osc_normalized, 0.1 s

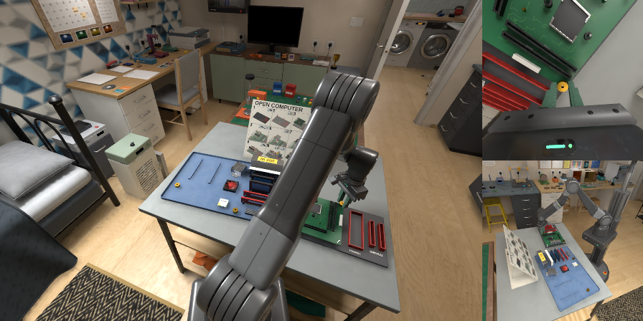R 452 -424 52, 0 0 -100, 96 27 0, 22. Base. Camera -84 -5 744, 76 -2 -65, -3 -100 0

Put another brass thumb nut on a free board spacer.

[0.000, 0.000, 0.005, 0.000, 0.001, -0.354, 0.99, 0.000, 0.000, 0.000]
